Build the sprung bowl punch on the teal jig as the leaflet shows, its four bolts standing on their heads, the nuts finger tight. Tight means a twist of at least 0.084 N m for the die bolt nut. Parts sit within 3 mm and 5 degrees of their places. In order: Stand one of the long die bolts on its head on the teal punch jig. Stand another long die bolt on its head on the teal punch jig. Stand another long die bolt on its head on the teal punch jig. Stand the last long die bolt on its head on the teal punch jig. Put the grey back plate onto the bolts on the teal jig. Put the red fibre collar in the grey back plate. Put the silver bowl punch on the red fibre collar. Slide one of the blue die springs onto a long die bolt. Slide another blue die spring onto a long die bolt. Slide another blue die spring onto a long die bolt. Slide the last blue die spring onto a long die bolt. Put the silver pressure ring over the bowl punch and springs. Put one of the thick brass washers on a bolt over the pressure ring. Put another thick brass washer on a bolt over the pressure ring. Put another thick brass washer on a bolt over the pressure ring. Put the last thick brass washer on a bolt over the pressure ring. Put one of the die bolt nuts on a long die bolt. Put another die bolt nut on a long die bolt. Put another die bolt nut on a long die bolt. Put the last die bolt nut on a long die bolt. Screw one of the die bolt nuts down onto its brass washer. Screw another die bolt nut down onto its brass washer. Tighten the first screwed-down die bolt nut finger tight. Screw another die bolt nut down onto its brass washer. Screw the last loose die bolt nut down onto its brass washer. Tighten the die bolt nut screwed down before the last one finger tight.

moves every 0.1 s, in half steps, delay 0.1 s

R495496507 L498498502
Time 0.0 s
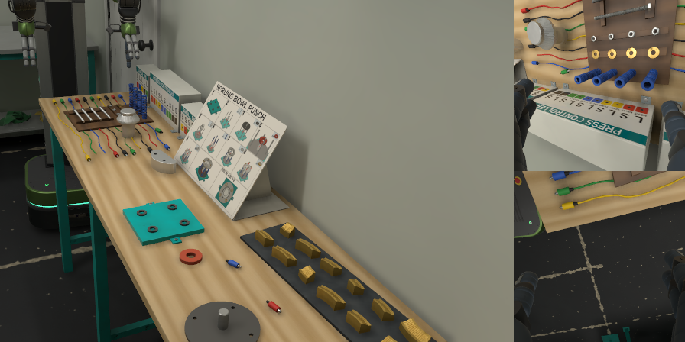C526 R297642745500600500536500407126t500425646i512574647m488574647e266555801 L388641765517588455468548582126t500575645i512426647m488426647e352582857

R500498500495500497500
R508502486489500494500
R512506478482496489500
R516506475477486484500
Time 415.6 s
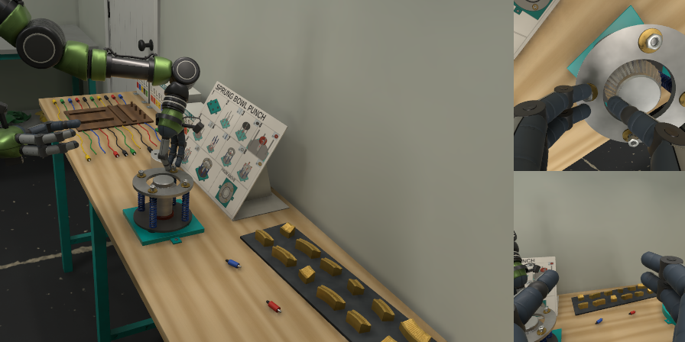C526 R416605494596483524522491403086t500448646i512551646m488551647e370578385 L456654569501600502485502401017t500517646i512482648m488484646e375583566

L512496500496360501500i500498500
L515496504498358498500i500503498
L514498508498358498500
L512498510500358498500i500503498
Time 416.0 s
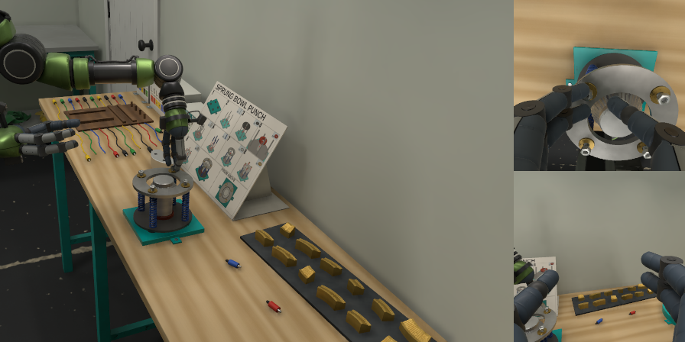C526 R416604494596483524522491403086t500448646i512551646m488551647e370578385 L458654570499600501563501422017t500517646i512483648m488484646e364592563

L509502515500360498500
L507506515500366498500
L504510510499428496500
L499512496499514496500
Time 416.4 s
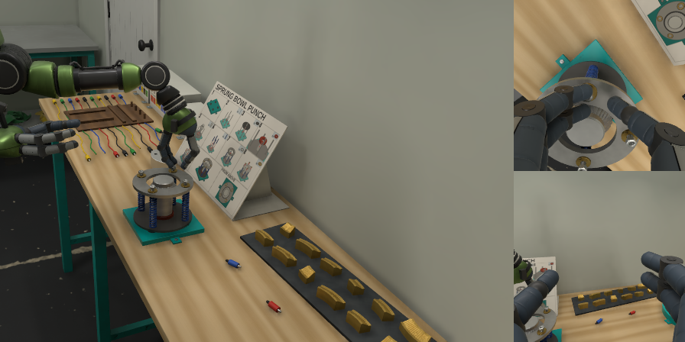C526 R416604494596483524522491403086t500448646i512551646m488551647e370578385 L460654572499600500599501485016t500517646i512485646m488484646e358596559

L492514487502590500500
L487512484500628500500i500499501
L485510484498642500500
L482510487496646501500i500497503
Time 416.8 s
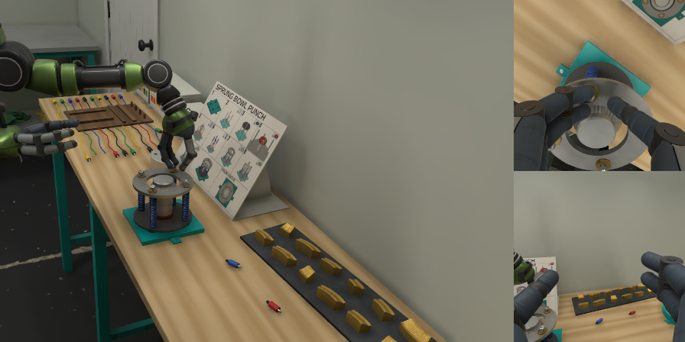C526 R416604494596483524522491403086t500448646i512551646m488551647e369578385 L459655570499600502574502432015t500517646i512486645m488484646e363593562

L480510489496646501500i500496503
L476510492496646501500
L475506494496646501500i500495504
L473502498496646503500i500494504
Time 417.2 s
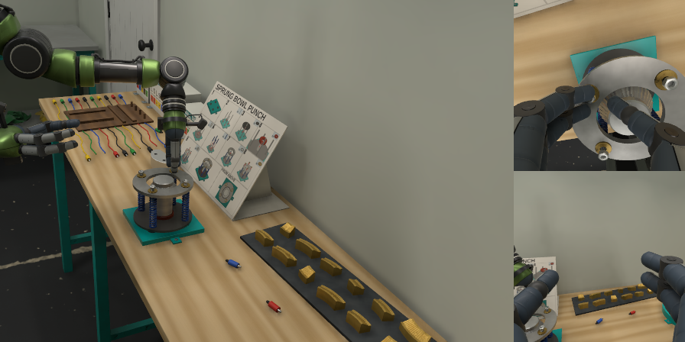C526 R416604494596483524522491403086t500448646i512551646m488551647e369578385 L456655569501600502499502400014t500517646i512487645m488484646e373585565

L481496497494588503500
L493492495494498503500i500493504
L505494493496416503500
L510494496496374503500
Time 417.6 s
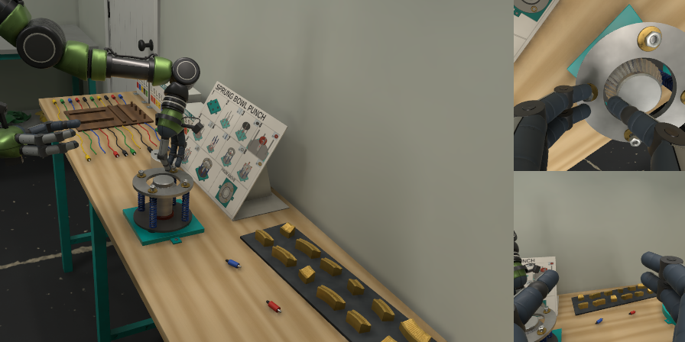C526 R416605494596483524522491403086t500448646i512551646m488551647e370578385 L456654569501600502481502402017t500517646i512482648m488484646e376583566

L512496500496360501500i500499500
L513496504498358498500i500503498
L513498506500358498500i500504498
L512498510500358498500
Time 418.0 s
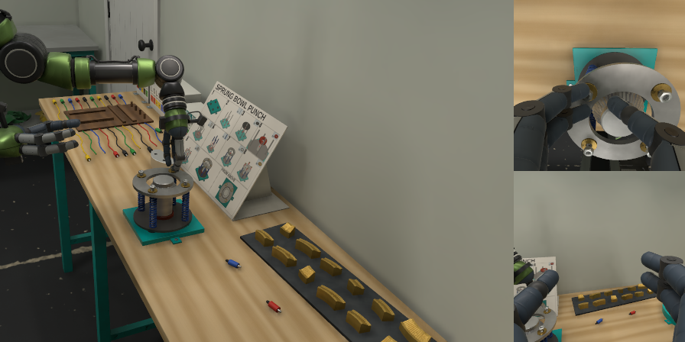C526 R416604494596483524522491403086t500448646i512551646m488551647e370578385 L458654570499600501559501419017t500517646i512483647m488484646e365592563

L510500512500360498500
L507506515500362498500
L504508510499412496500
L500512500499498496500
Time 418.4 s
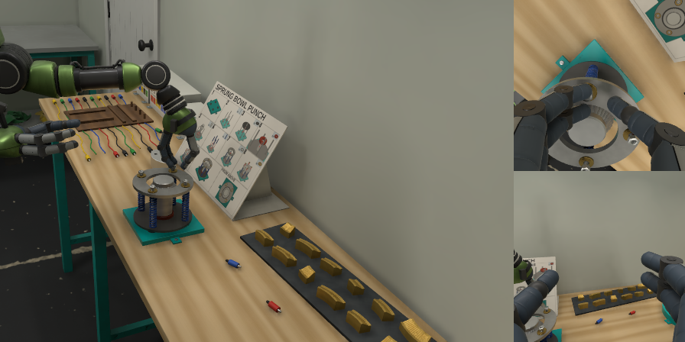C526 R416604494596483524522491403086t500448646i512551646m488551647e370578385 L460654572499600500599501483016t500517646i512484647m488484646e358596559

L492514489500576498500
L487514486500622500500i500499500
L485512484500640500500
L483510485498646500500i500497502
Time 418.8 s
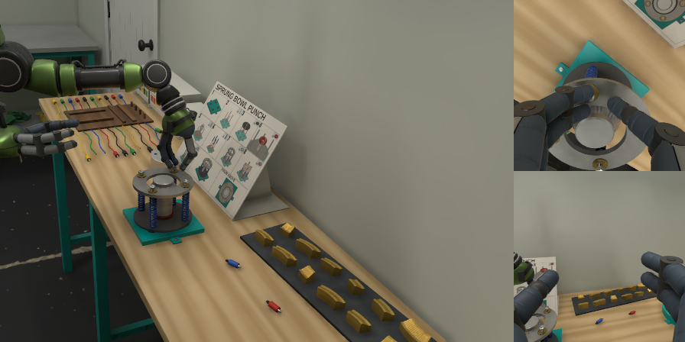C526 R416604494596483524522491403086t500448646i512551646m488551647e369578385 L459655570500600502576501435015t500517646i512486644m488484646e362594562

L482510487498646500500
L478508490496646501500i500496503
L475506494496646503500i500496504
L473502498496646503500i500495504
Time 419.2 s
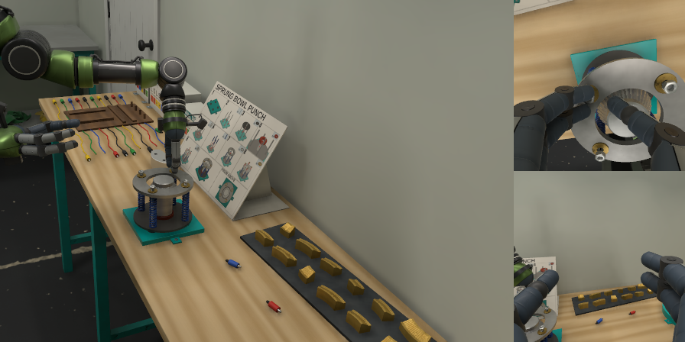C526 R416604494596483524522491403086t500448646i512551646m488551647e369578385 L457655569501600503503503400015t500517646i512486645m488484646e373585565

L477496498495604505500
L489494496494516503500i500494504
L501492494496432503500
L510494496496380501500i500498501
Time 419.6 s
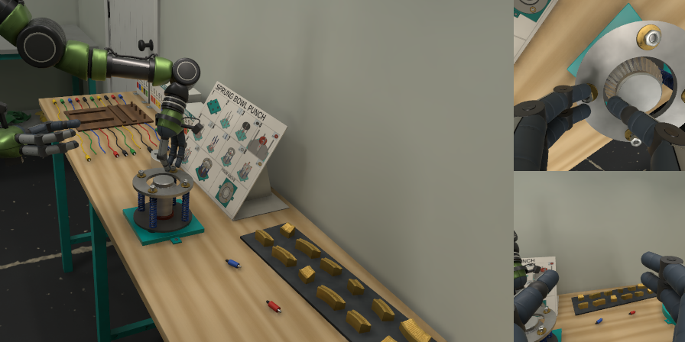C526 R416605494596483524522491403086t500448646i512551646m488551647e370578385 L456655569501600502477502403017t500517646i512481649m488484646e376582566

L512494498496362501500i500503498
L513496502498358498500
L513496506498358498500
L514498510500358498500i500501499
